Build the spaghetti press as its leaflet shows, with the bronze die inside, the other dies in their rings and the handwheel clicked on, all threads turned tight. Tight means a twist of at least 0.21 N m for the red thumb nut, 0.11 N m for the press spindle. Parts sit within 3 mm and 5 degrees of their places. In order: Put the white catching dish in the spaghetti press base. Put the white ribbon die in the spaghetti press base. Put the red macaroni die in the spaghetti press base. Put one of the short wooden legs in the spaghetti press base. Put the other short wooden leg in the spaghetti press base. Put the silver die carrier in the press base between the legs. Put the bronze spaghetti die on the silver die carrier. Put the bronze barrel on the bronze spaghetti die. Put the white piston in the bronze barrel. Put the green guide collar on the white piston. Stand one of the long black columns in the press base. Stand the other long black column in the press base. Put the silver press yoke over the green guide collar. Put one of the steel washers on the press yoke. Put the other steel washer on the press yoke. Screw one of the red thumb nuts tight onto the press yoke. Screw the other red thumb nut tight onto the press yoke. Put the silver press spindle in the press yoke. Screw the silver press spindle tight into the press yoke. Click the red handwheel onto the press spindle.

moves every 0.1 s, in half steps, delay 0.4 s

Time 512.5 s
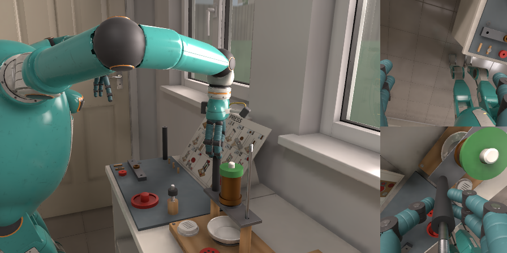C516 R519573444499600499460499408017t500479646i512514647m488513646e468504393 L405561586500600501556501417126t500575645i512426647m488426647e340511620

R501420501
R497442508
R490464528499498501500i500501500
R483480549
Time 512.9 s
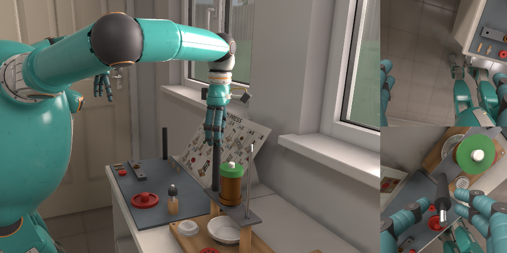C516 R519559444500600500460500408033t500474646i512523647m488524647e466502393 L405561586500600501556501417126t500575645i512426647m488426647e340511620

R473494571499498499500
R467508588499494499500
R464518599499490499500e533496554
R462522600497488497500e534498561
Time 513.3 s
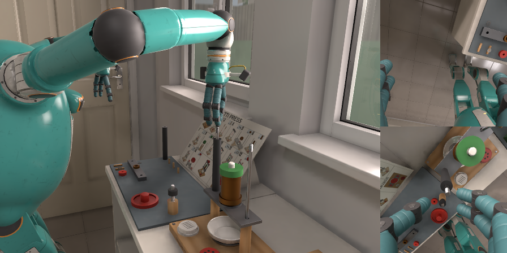C516 R517550450500600499460499408034t500474646i512525647m488525647e469501396 L405561586500600501556501417126t500575645i512426647m488426647e340511620

R462524600499488496500e534504564
R462526600499486496500e534508569
R461528602499486496500e532508576
R461526602499486496500
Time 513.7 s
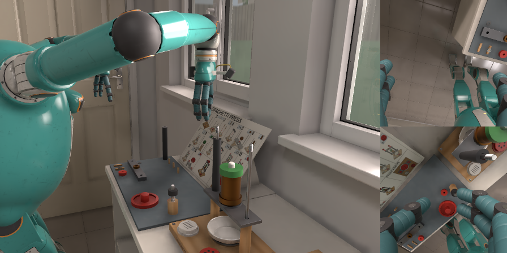C516 R510553470501600497466498406034t500474646i512525647m488525647e475500407 L405561586500600501556501417126t500575645i512426647m488426647e340511620

R462528600499486496500
R462528600499486496500
R462530600499486496500
R461530599500486494500
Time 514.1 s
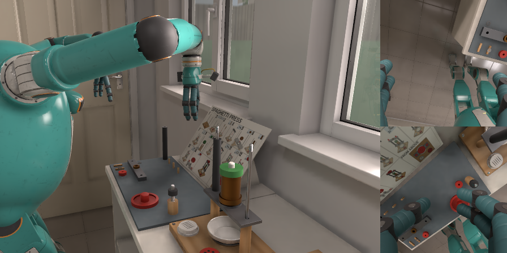C516 R501560495505600496477497403034t500474646i512525647m488525647e482502423 L405561586500600501556501417126t500575645i512426647m488426647e340511620

R459532598500486494500
R458532599500486494500e493512599
R459534598499486496500e486512600
R459532600499484496500
